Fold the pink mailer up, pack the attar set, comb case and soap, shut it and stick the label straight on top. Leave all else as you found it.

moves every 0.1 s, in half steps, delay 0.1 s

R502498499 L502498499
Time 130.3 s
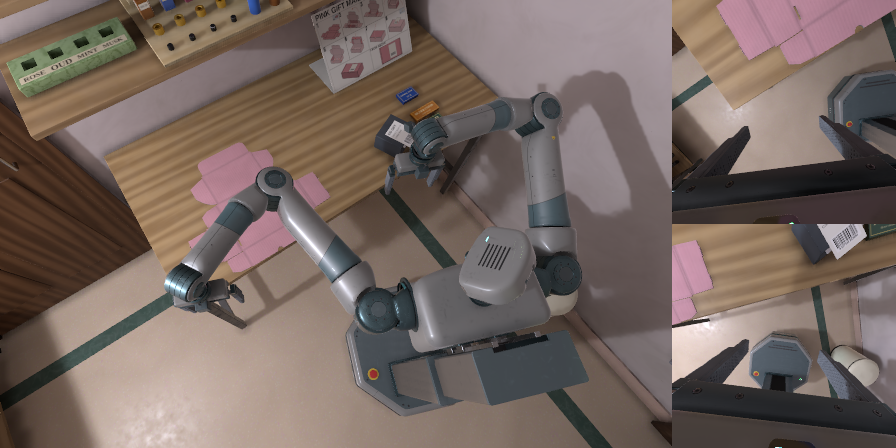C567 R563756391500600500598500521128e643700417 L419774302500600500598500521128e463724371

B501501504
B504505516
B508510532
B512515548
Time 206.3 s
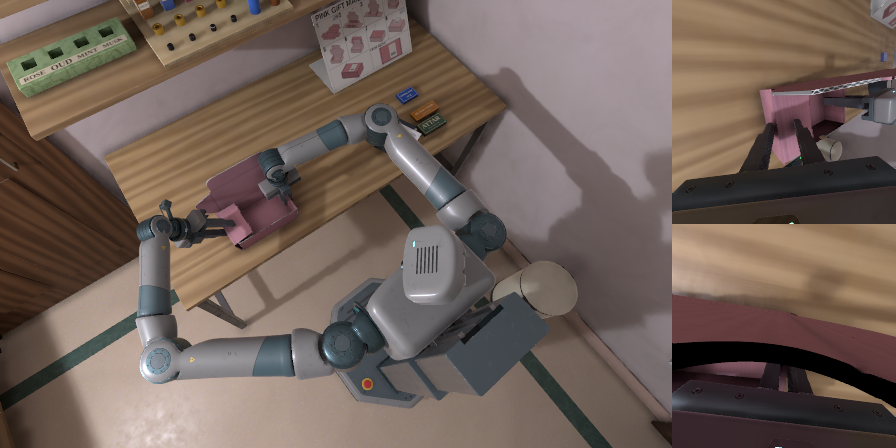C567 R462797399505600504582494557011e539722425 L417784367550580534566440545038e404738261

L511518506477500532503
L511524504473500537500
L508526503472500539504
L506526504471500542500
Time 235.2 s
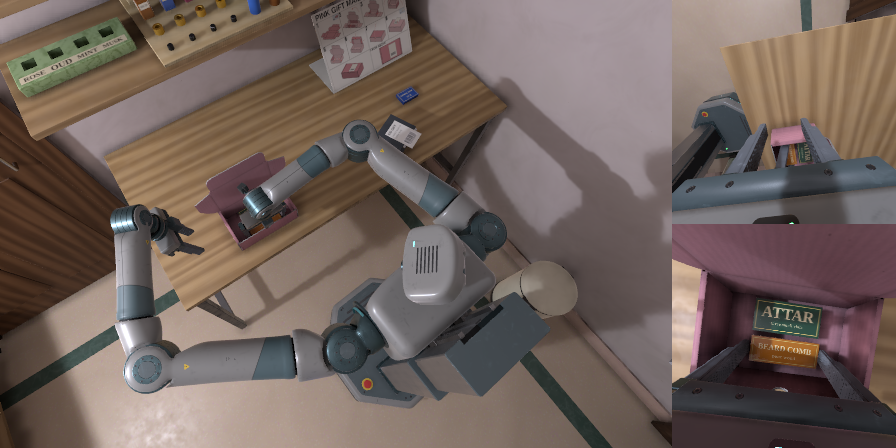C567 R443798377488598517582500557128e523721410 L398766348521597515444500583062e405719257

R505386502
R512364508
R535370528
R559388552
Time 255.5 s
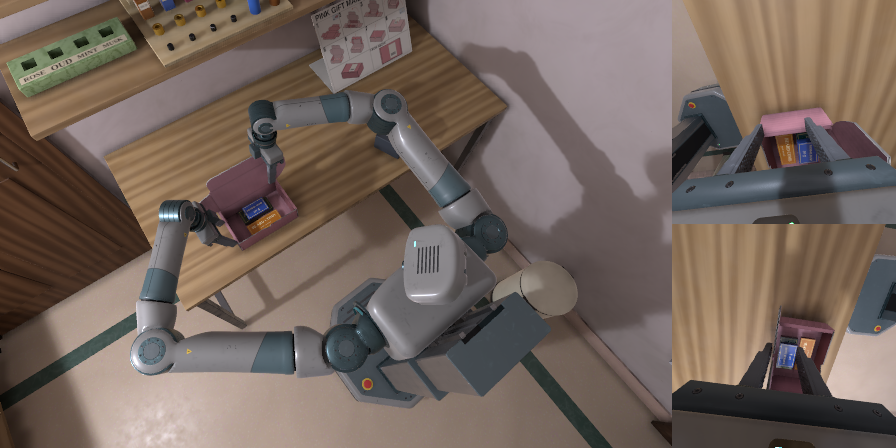C567 R449762404489599492557500418033e541705423 L417783361522596516443500582076e404724265

R471500504
R482500504
R491498504500500500500
hold
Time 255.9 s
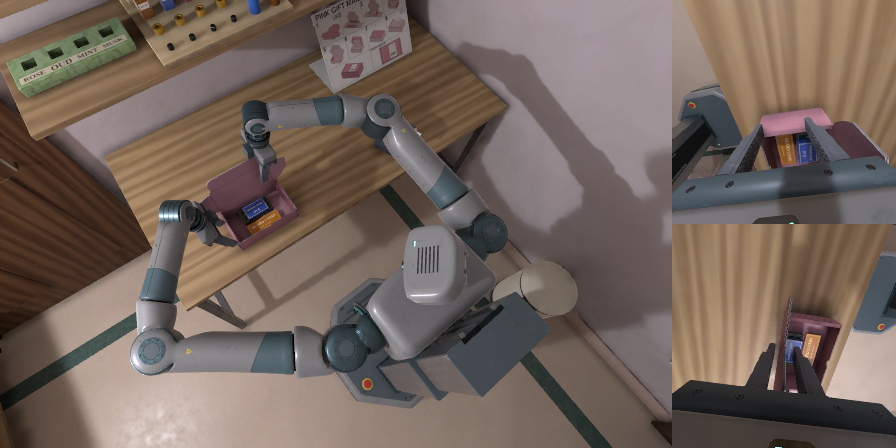C567 R444762405488599492557501418033e536706419 L417783361522596516443500582076e404724265

R500498500500500500486
hold
hold
hold
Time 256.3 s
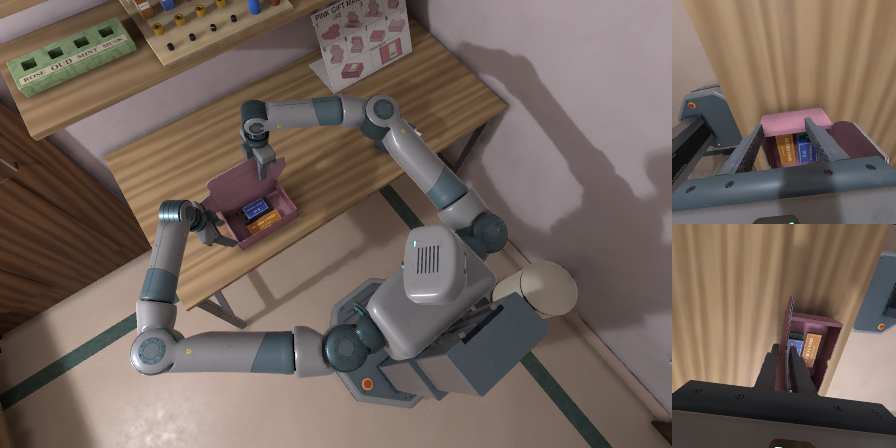C567 R444762405488599492557500418019e536706419 L417783361522596516443500582076e404724265

R502500499500500500493
hold
R503500501500500500534 L501510497497500503497
R510498502 L495484494
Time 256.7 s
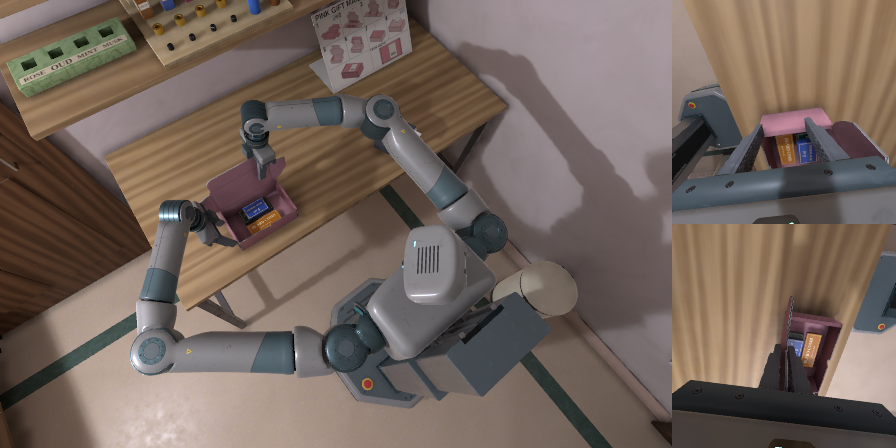C567 R444762405488599492557501418012e536706419 L417783361522596516443500582076e404724265

R522498505500500500540 L484456490497500503494
R542498510500500500518 L462428484497500503500
R562496516 L437408482498500505497
R578498526 L412416481495500509500
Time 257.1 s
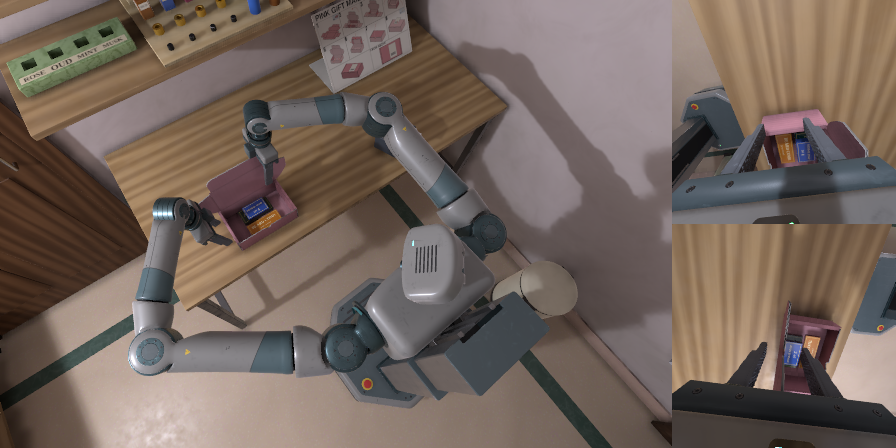C567 R447762406489599493557501418062e538705420 L413777359521597514442500582067e404722265

R586502529498500501506 L393430487493500510497
R587520507495500504500 L386444510492500512500
R584540473492500510508 L390454539491500513500
R571560439487500515500e576540556 L411464571492500512500e512466618
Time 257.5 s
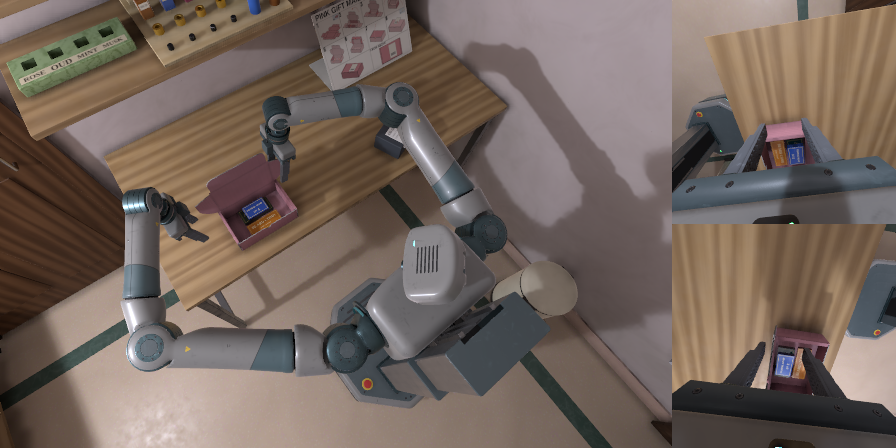C567 R459764408487599492557501418076e550705429 L397766359517598512442500582064e405718268

R557570422486500517500 L436474595492500512500e519468634
R536574429 L463484598
R520572447 L482492587496500506497
R507554468 L494496560
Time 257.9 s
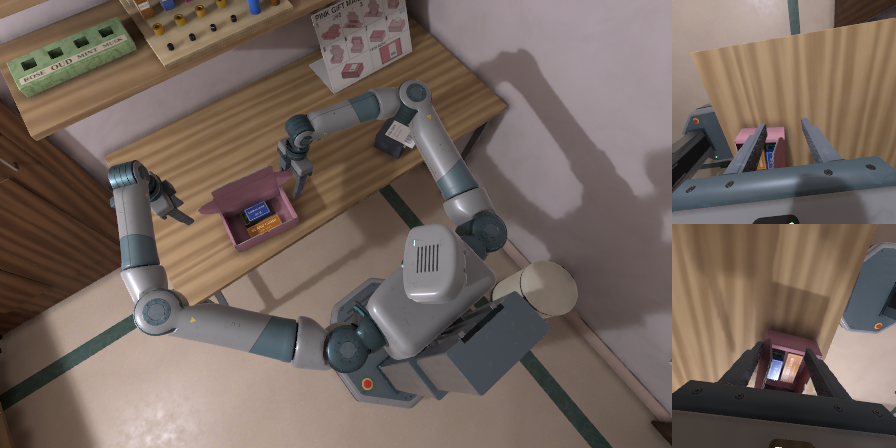C567 R467774398479597487557501418076e561711437 L387762372512599508443501582064e407713286

L500498533501500502500
hold
hold
hold
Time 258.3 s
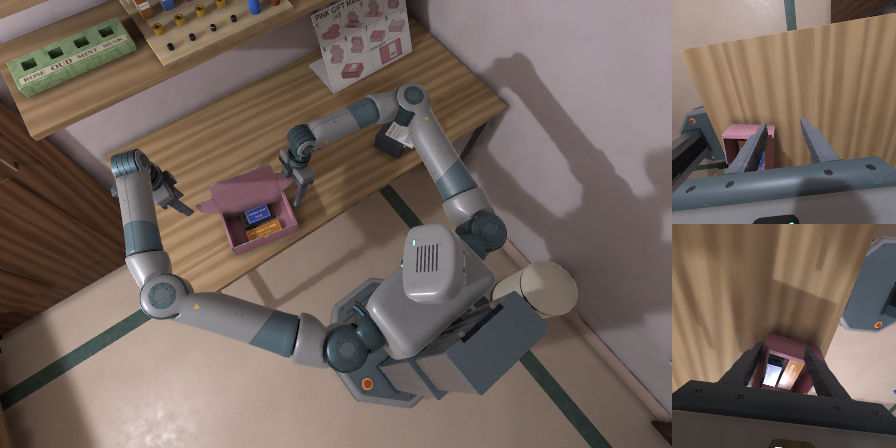C567 R467779396479597486557501418076e560715437 L386762377512599508443501582061e409712294

hold
hold
hold
R532496512
R561492523
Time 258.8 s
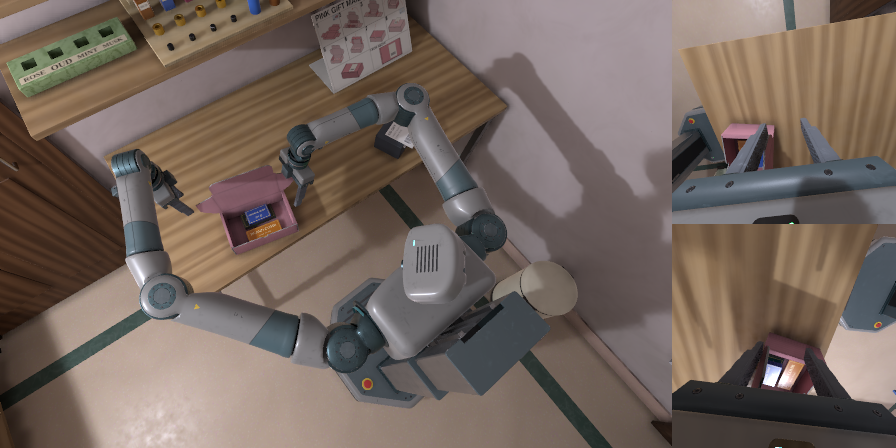C567 R467779396479597486557500418076e560715438 L387762378512599508443500582061e409712294

R589490536
R600488540
R587488531498504501500
R569488511498510501500
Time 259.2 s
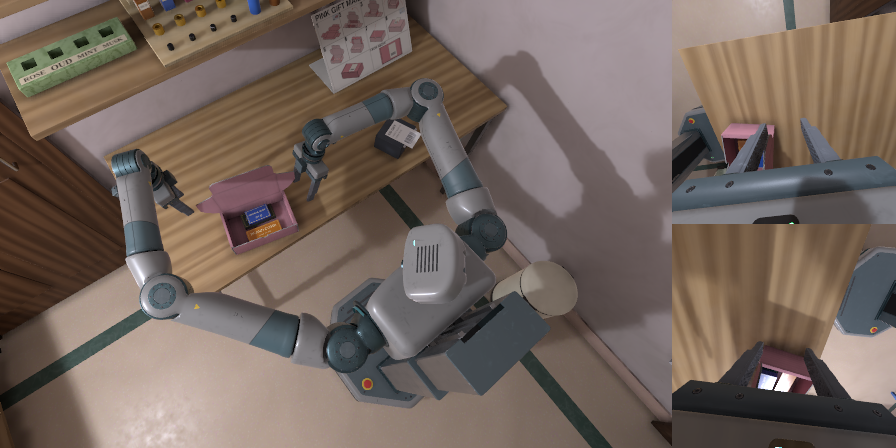C567 R479778401478597486557501418076e571715442 L387762378511599508443500582061e409712294

R549486478499516498500
R536486449499524498500 L502498499500502500500
R520488429499528498500e484470490 L507498506500512500500
R503490424499528498500e464472483 L512498512500524500500
